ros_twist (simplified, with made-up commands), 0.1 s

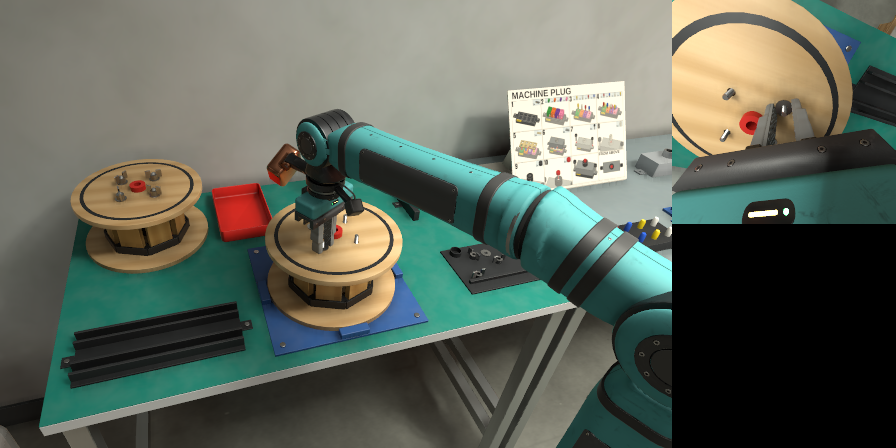R 595 38 153, 0 0 -100, -21 98 0, 22. Camera 38 474 728, 61 -51 -60, -61 -79 5

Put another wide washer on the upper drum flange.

twist: {linear: {x: 0.010, y: 0.001, z: -0.001}, angular: {x: 0.00, y: 0.02, z: 0.00}}
gripper: {position: 0.037}
